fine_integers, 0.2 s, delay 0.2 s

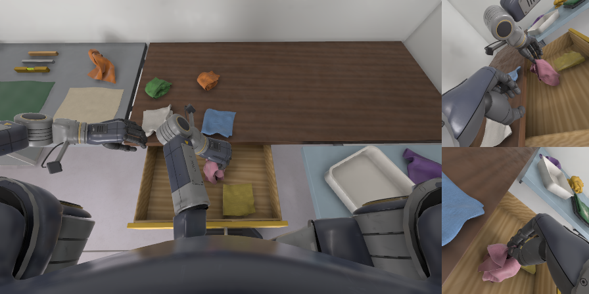R 353 7 818, 0 0 -100, 1 -100 0, 0, tips 14 40 124, 22 49 125, 5 50 125, -12 47 122, -28 49 110. L 359 271 894, 9 -38 -92, -21 90 -39, 24, tips 15 -27 124, 21 -66 125, 4 -67 125, -12 -67 121, -27 -68 109. Base. Head 0 63. Camera 95 3 1414, 45 0 -89, 0 -100 0
35332,697,81755,31405,128,37,0,1426,3958,12391,2196,4949,12544,542,5032,12528,-1238,4669,12191,-2801,4864,10964,35933,27084,89375,-3522,30108,-6132,2429,1482,-2693,12435,2135,-6592,12542,404,-6653,12497,-1225,-6697,12137,-2724,-6842,10870,0,0,0,14,11010

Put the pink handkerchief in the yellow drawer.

35322,80,79684,31655,124,11,0,2014,7737,10191,1792,2614,11331,503,3915,11957,-1238,4711,12155,-2793,4860,10964,35931,27084,89376,-3523,30108,-6133,2379,1483,-2625,12403,2138,-6596,12541,406,-6658,12494,-1224,-6661,12125,-2734,-6843,10868,-19,1,1,-2,11008
